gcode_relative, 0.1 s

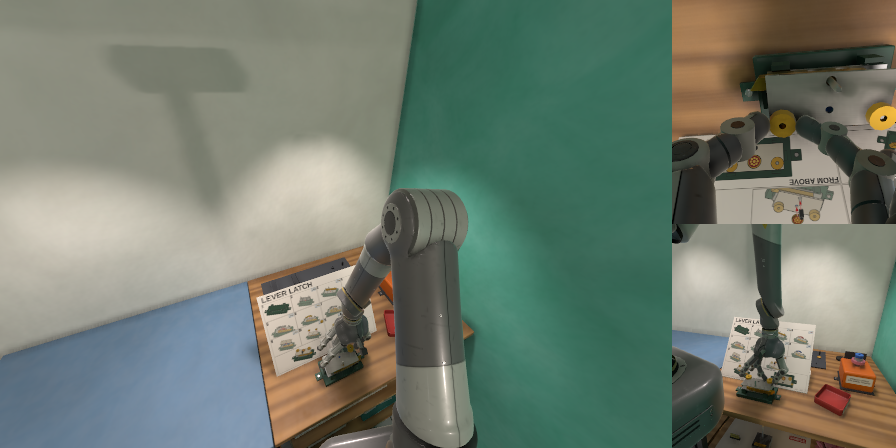R 443 27 78, 0 0 -100, -14 99 0, 23, tips 0 -25 175, 30 111 167, 0 21 177, -30 105 172. Base. Camera 28 144 905, 82 -13 -56, -15 -99 0

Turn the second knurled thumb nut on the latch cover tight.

G91 G1 X-0.4 Y0.2 Z0.1 A0.0 B0.0 C10.2 S25.7
M100 (ring) 0.0 1.2 0.8
